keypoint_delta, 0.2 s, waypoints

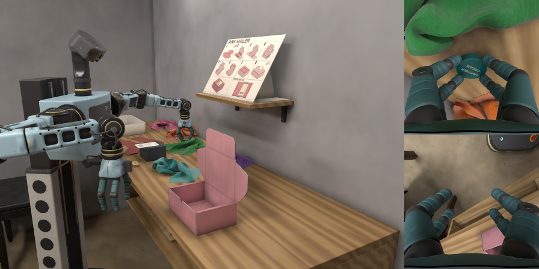R -253 406 861, 0 100 0, 13 0 99, 59, tips 19 -37 131, 19 38 131, -19 38 131, -19 -38 131. L -106 497 1951, 1 99 14, -100 0 7, 28, tips 19 22 130, 19 -22 130, -19 -21 130, -19 21 130. Base. Camera 528, 0 24 97, 100 0 0

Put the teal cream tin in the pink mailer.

R499500500500500496502499505t500500500m500500500r500501500 L475464462518500496485500499t500494497i500511496m500510497r500490497 B500500500
